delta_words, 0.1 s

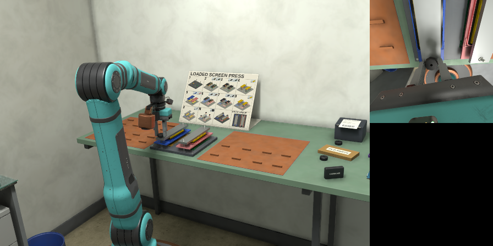R -154 605 1675, 0 100 0, 92 0 -39, 32. Base. Camera 683, -2 32 95, 100 7 0

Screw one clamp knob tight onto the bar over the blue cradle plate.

R right 1 cw 2 close 6 B500500500
